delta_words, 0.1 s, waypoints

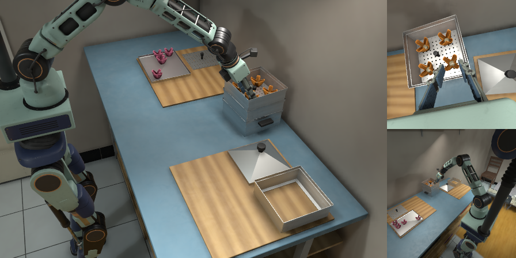R 204 791 1135, 43 87 25, 47 2 -88, 43. Base. Camera 1822, 0 65 76, 100 0 0

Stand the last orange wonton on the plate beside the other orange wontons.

R down 4 close 3 B500500500
